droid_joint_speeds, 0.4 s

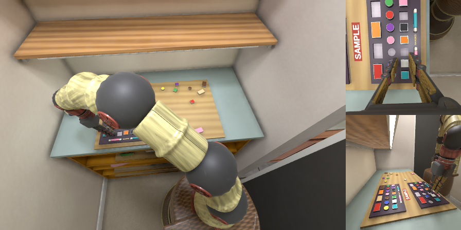R joints -44 26 24 77 -11 67 -31, 488 382 67, -4 -28 -96, -99 16 -1, 30. Torso joints 152. Camera 44 178 780, 52 -15 -84, -28 -96 1

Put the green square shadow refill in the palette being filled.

[0.24, -0.21, 0.08, 0.23, -0.18, -0.26, -0.58, 0.71, 0.000]
